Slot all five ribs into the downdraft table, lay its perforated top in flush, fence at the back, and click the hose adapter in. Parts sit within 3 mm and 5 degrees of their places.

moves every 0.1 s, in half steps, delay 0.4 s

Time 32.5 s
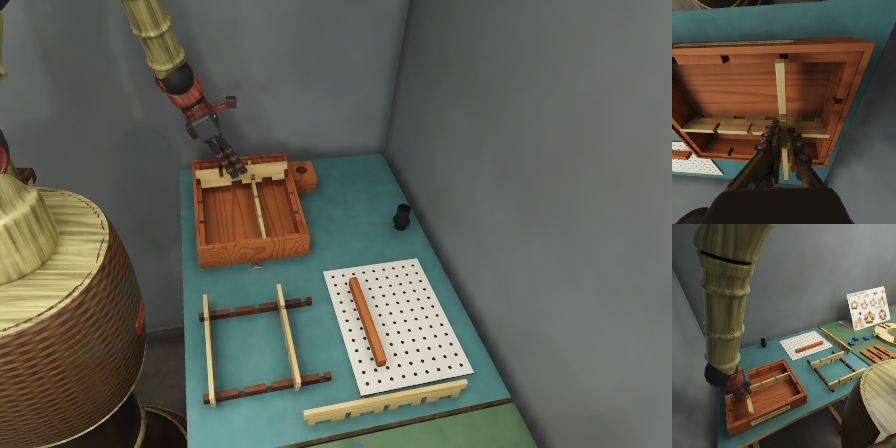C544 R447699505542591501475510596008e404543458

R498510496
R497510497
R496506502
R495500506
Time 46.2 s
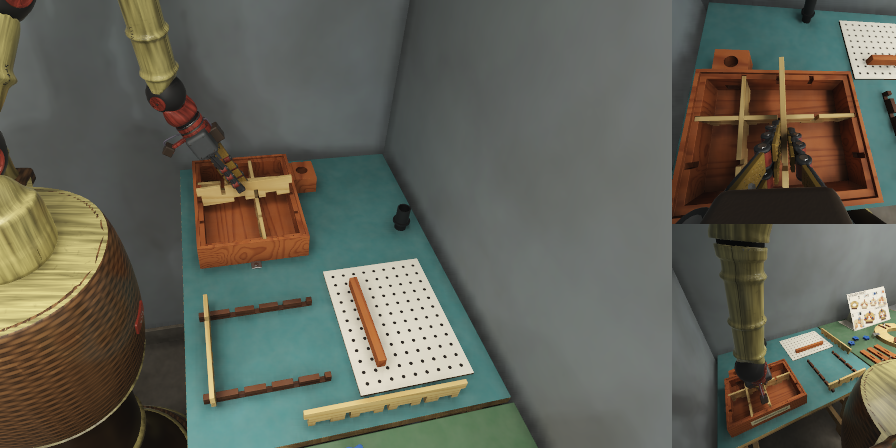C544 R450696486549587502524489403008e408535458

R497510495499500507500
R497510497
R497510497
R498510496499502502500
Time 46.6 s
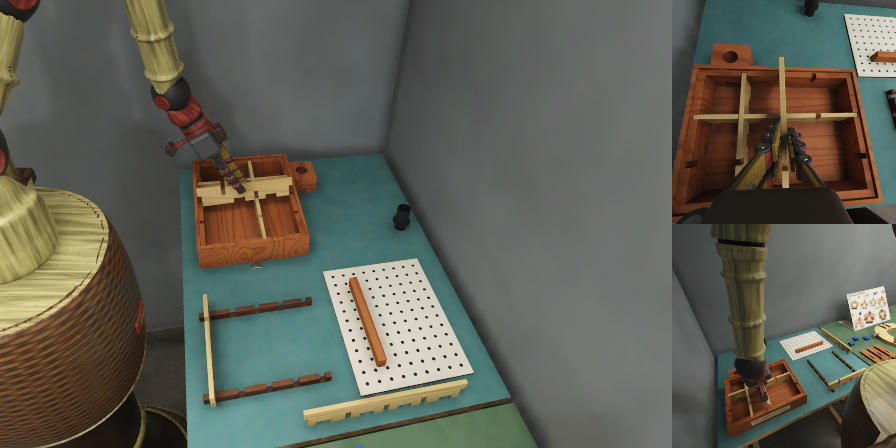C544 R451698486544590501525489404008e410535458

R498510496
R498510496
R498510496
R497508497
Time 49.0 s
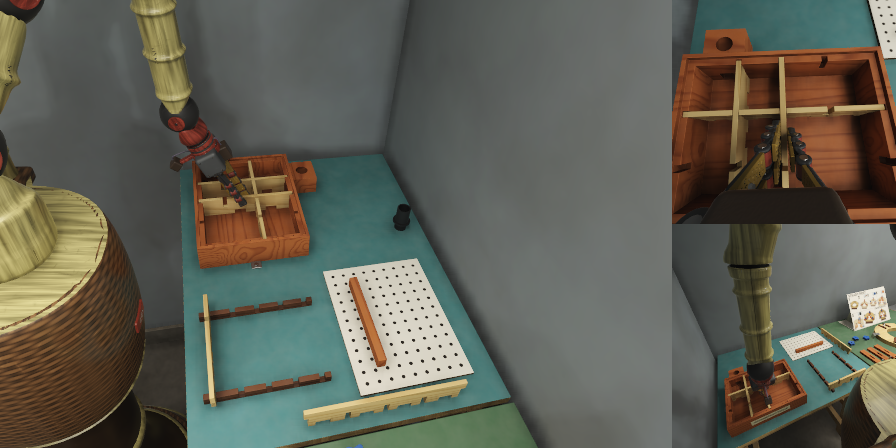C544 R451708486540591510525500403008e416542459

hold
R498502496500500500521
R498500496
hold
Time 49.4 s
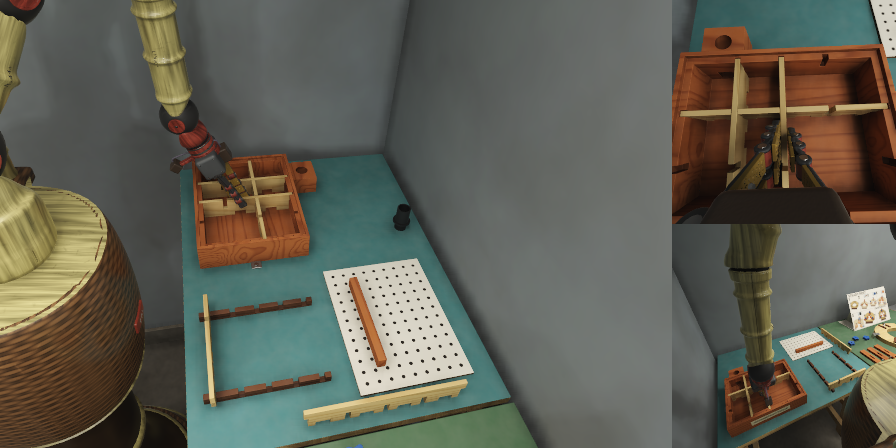C544 R451709486540591510525500403008e416543460

hold
hold
R497494497500500500500
hold
hold
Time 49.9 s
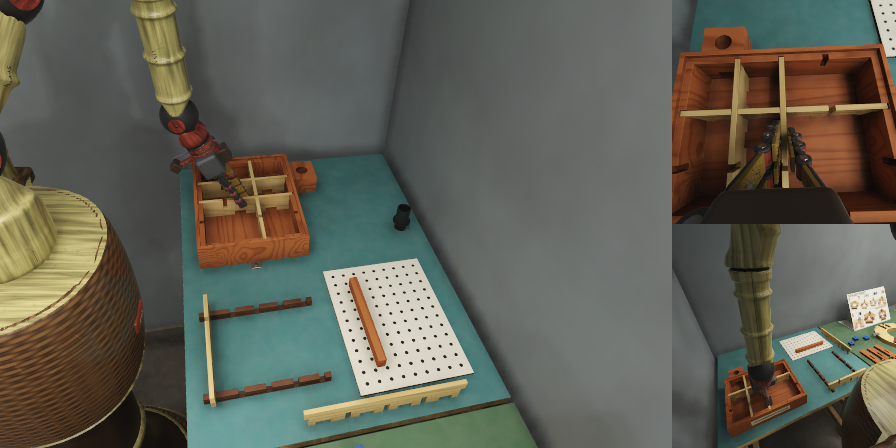C544 R451710486540591510525500403016e416544460

hold
hold
R500474497
R498448496
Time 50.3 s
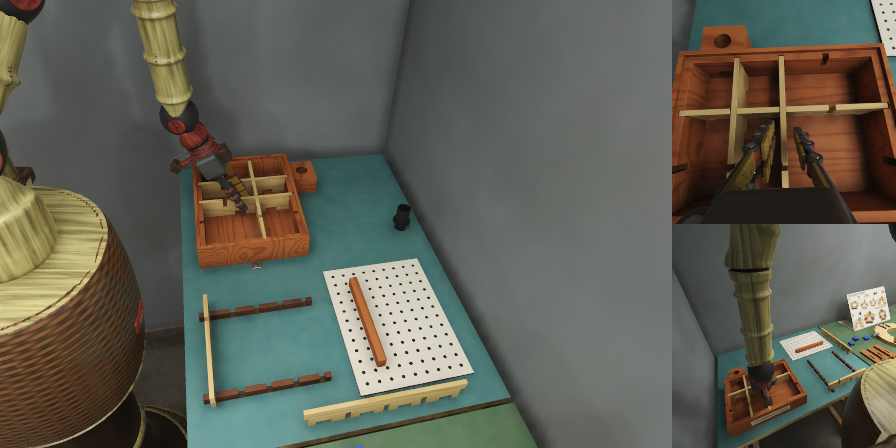C544 R451709486540591510525500403029e416543460

R499414492500506500500
R498402478502512501500
R499416448504524501500
R497444411504534501500
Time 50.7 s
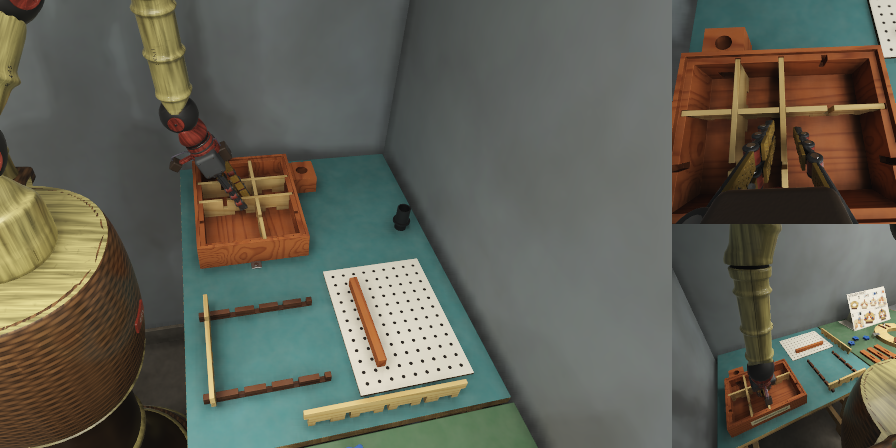C544 R451703486540591510525500403029e415539458

R496472387502544501500
R497486382502548501500
R497496379500552500500
R497498379500554500500
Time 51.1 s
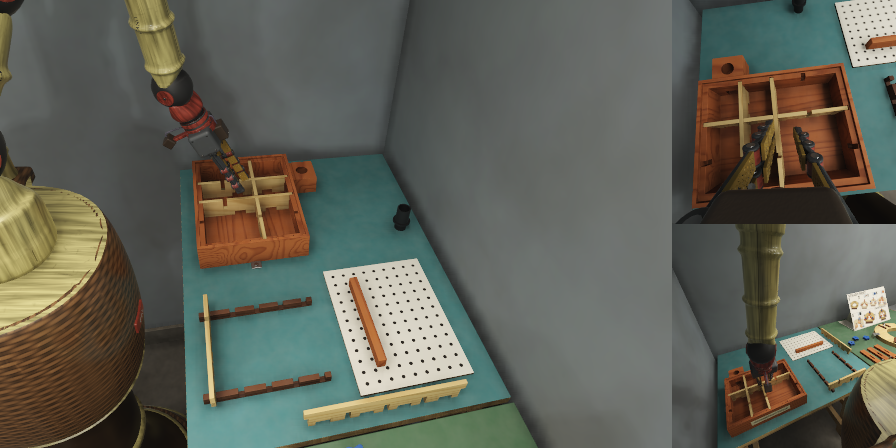C544 R451689477540591507510503401029e412524447

R494500383497554500500
R494502383496554502500
R495500388495554503500
R495500388495556503500
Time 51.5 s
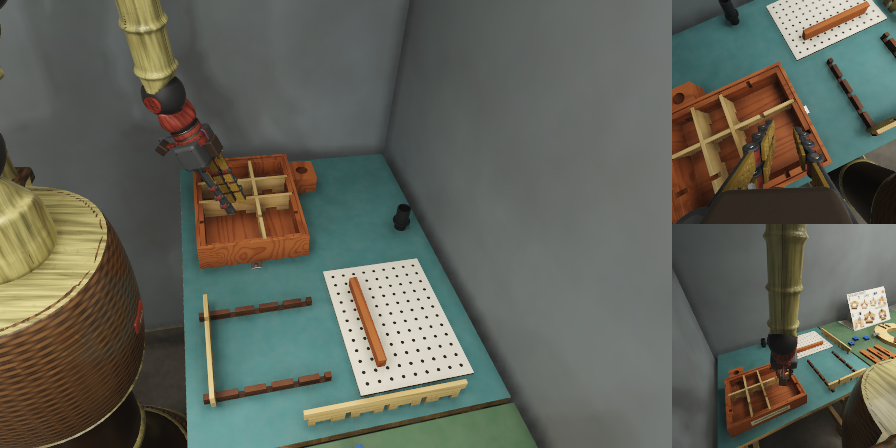C544 R451687454539592494476504403029e414521439

R495500385495556503500
R495502385495554503500
R494500383497554503500
R494502383499552502500
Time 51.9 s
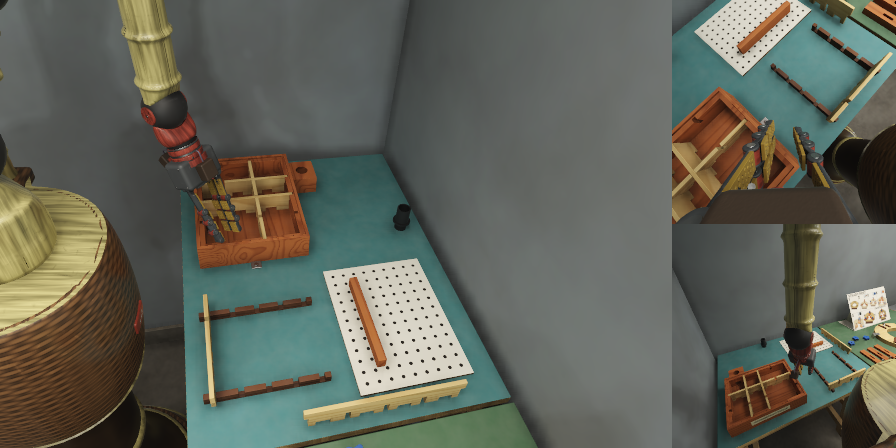C544 R451687428530592476437500422029e421520434

R495506385500548500500e549510439
R494510395498542499500
R493516410500534497500
R496520425500526497500
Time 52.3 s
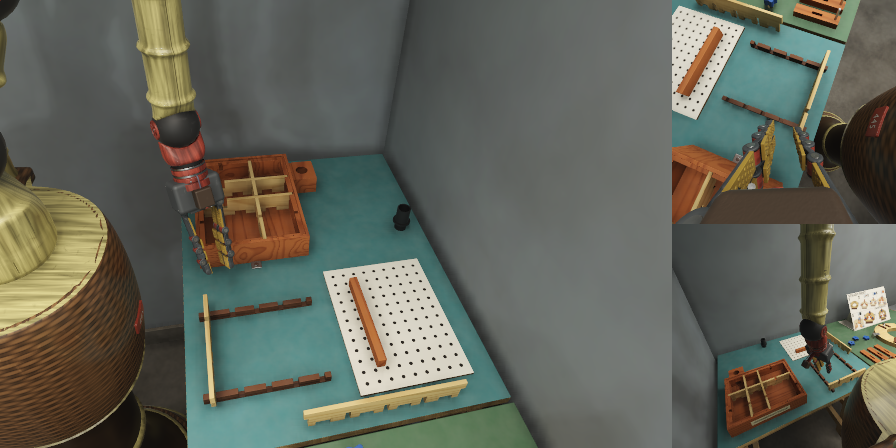C544 R450688405517593467413498450029e431520424

R497526446500520497500
R499528463500514497500
R498522480
R498516490498502499500
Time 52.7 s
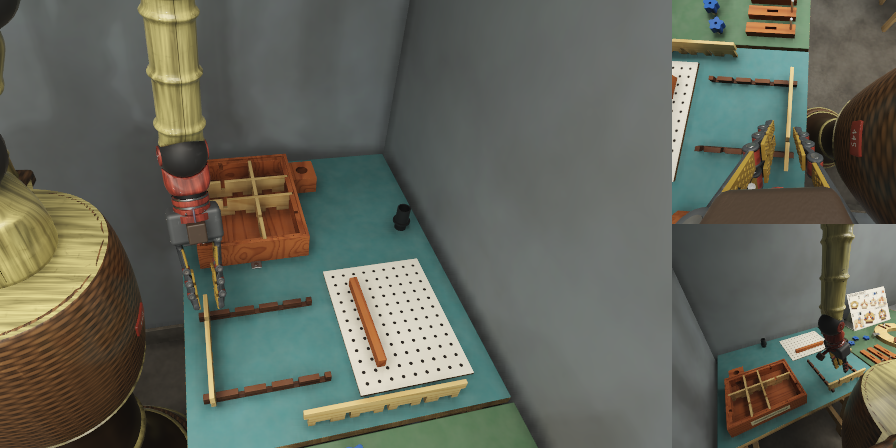C544 R450692388510593464404499471029e440523412

hold
hold
hold
hold
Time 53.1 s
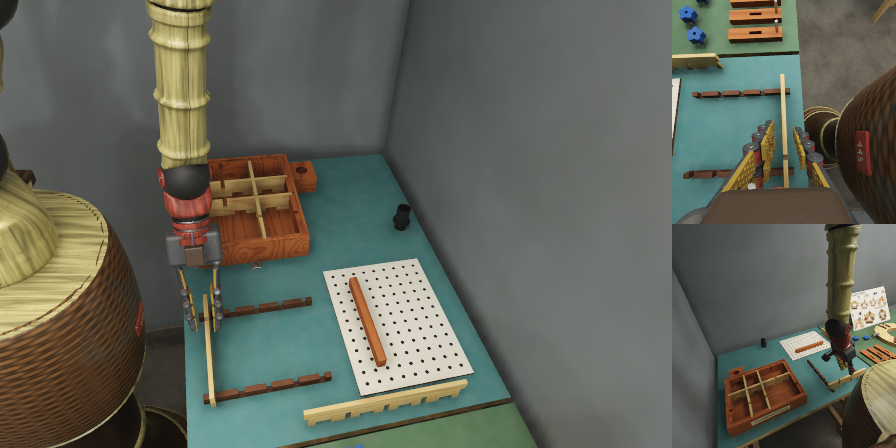C544 R450696385509593463403500476029e444528410

hold
hold
R498500499
hold
hold
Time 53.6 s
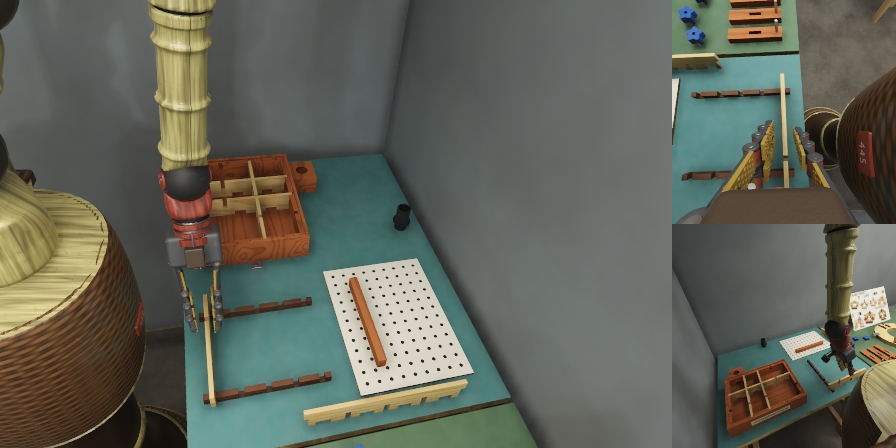C544 R450697385509592463403500476029e444528410

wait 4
R498524499
R497550497
R497558497
R498544499502500501486
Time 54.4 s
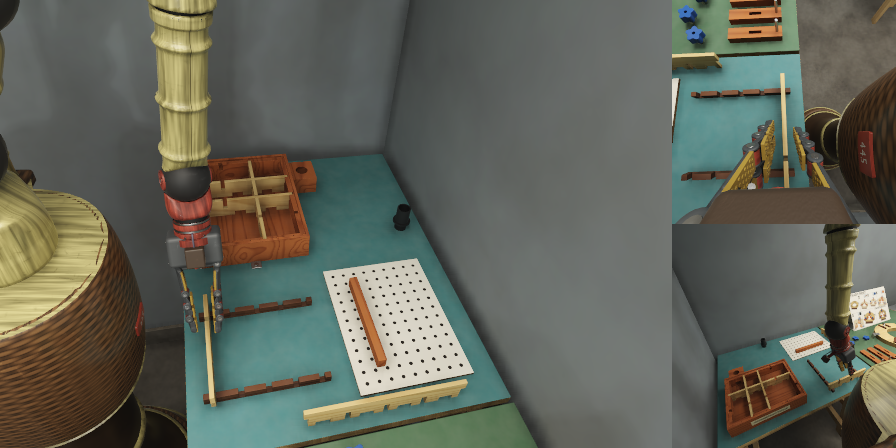C544 R450697385509592463403500476029e444529410

R497530497
R497520497501500498500
R497510497
hold
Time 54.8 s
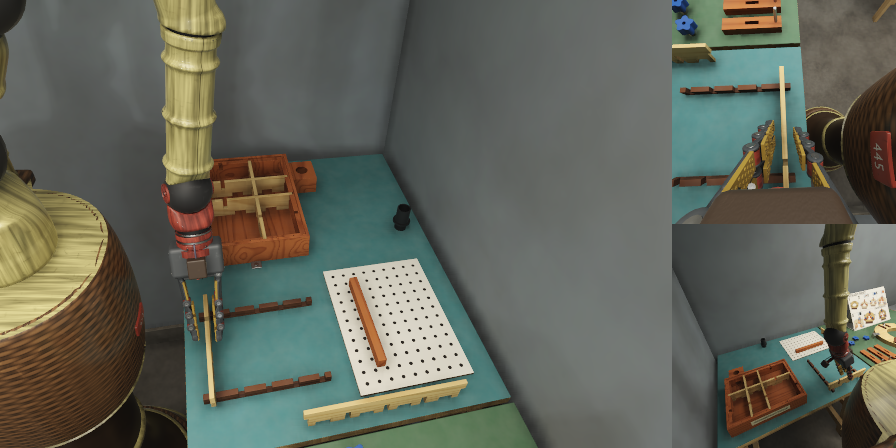C544 R450706385508592462403499476029e450539413

hold
R500498497500500500485
hold
Re497500495
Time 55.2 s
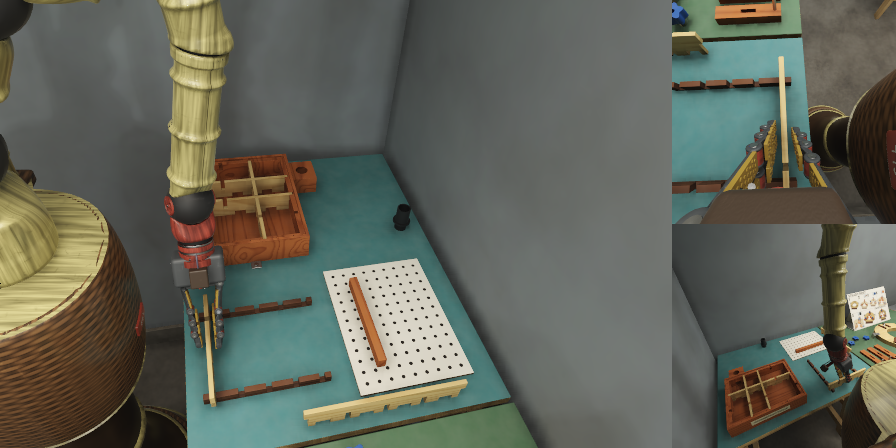C544 R450710385509592463403499476016e450542413

hold
hold
hold
hold
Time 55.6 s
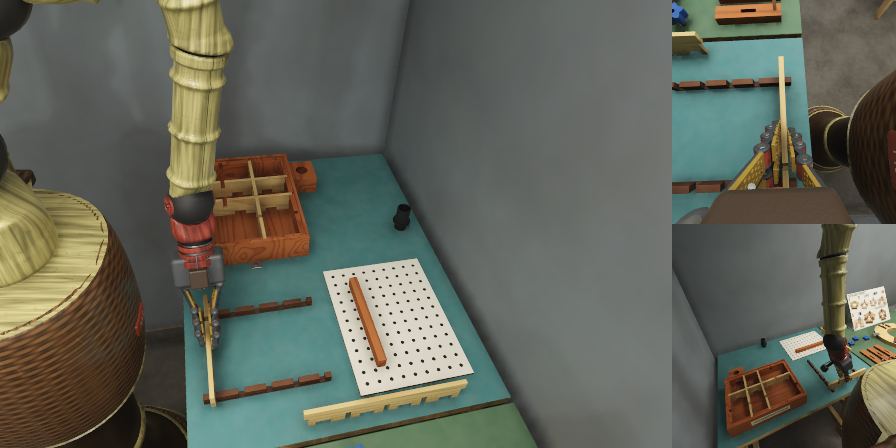C544 R450710385508592463403499476009e450542413

hold
R498482499
R498464499
R498442499
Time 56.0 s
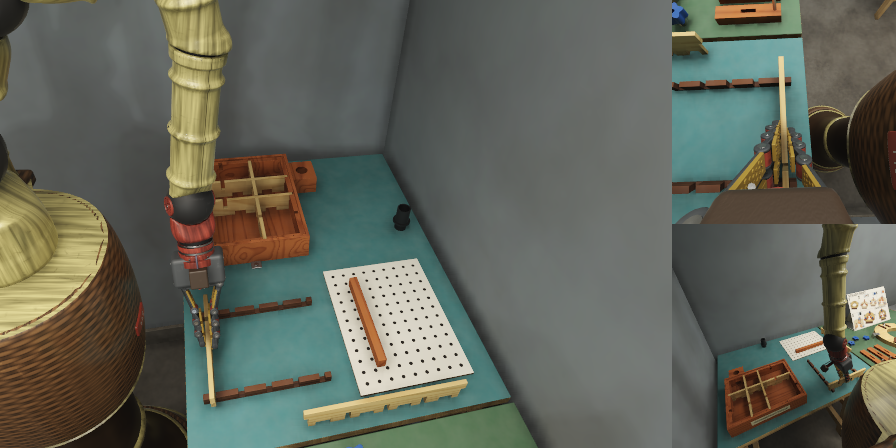C544 R450710385508592463403499476008e450542413

R496428499
R499414517500494500500
R501412540499486502500
R505430573497470503500
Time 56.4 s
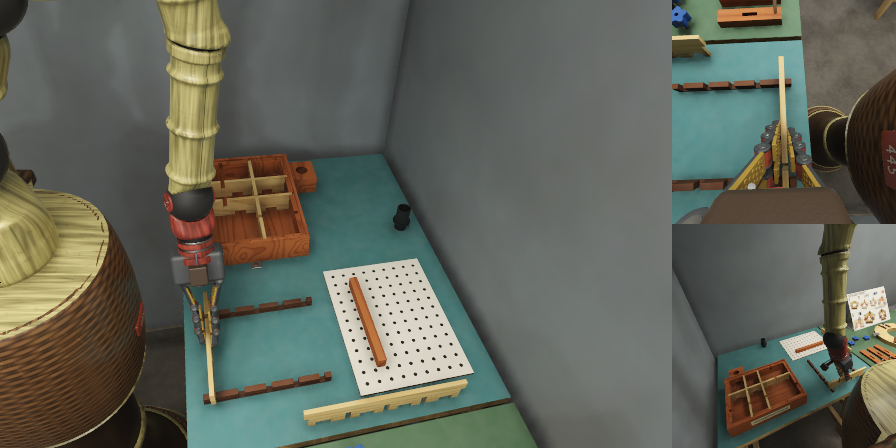C544 R450706385509593463403499475008e447536411

R508456596495454503500
R509478604495446503500
R508488599496444502500
R507494593496444502500
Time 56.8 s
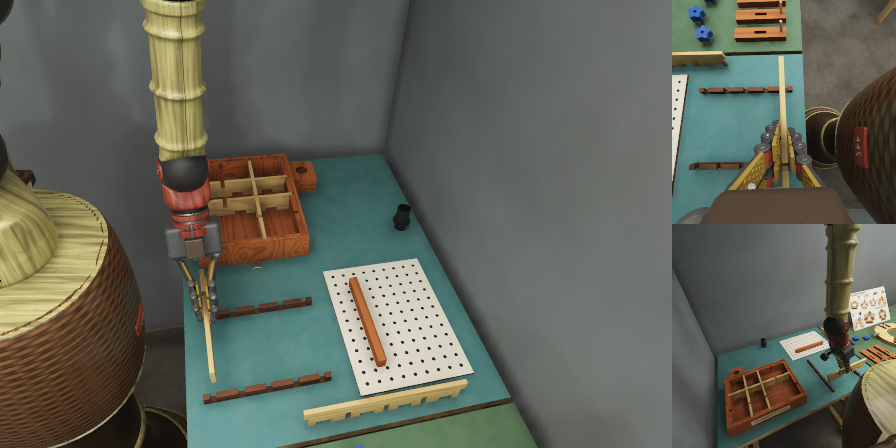C544 R450689391511593464405500469008e436520414

R507496587497444500500
R507496587497444500500
R505496586497446500500
R507496587497446500500
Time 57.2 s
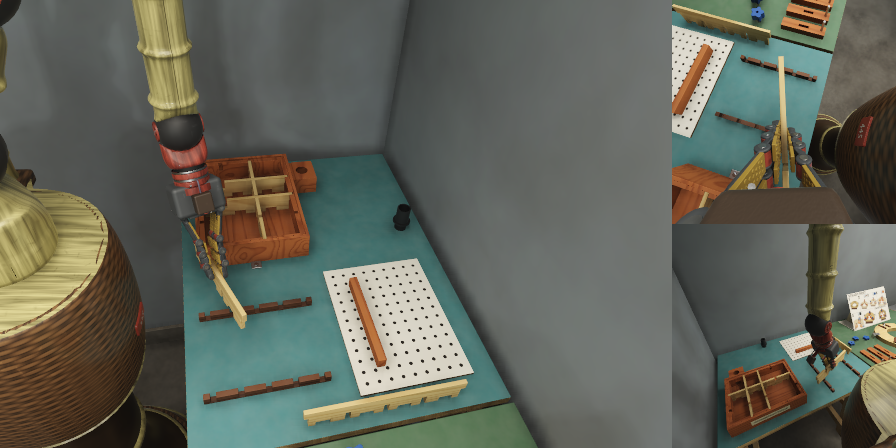C544 R452685414525591467426496433008e426518426

R507496587497444500500
R507496587497444500500
R508498589497446497500
R507500590497448497500
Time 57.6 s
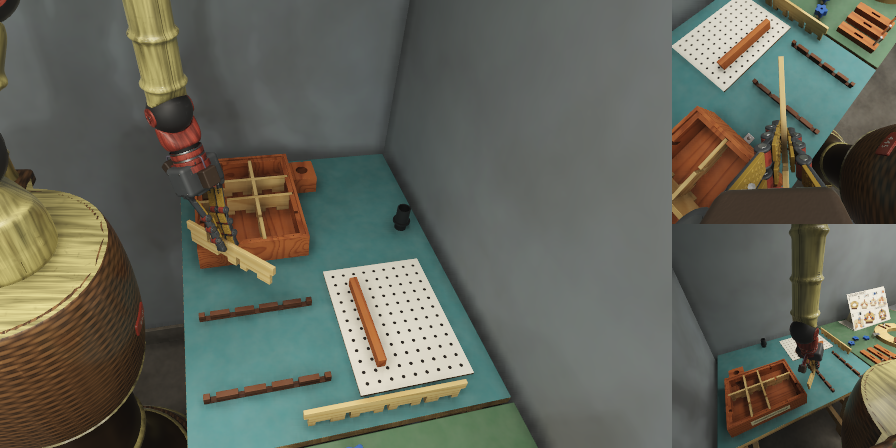C544 R454685432536590476457493410008e419519434

R505504589497450497500
R506510582500456497500
R505516571501464498500
R503522551501474498500
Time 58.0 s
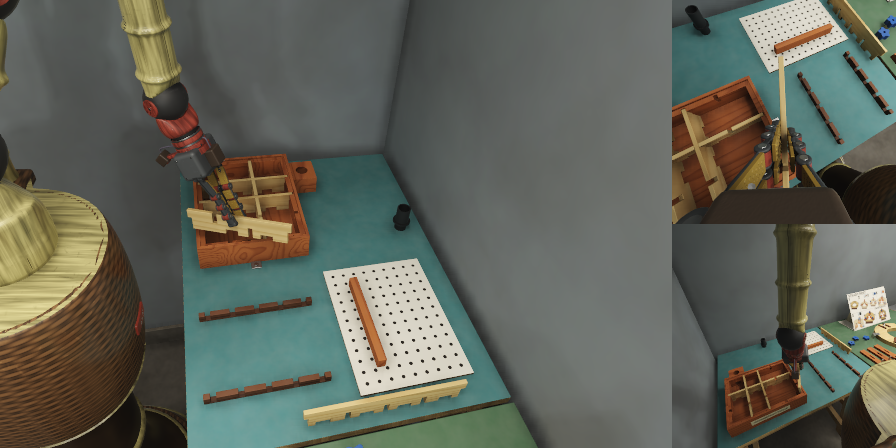C544 R455685448543590487489491401008e415521440

R501524534500482500500
R499520517
R498514506
hold
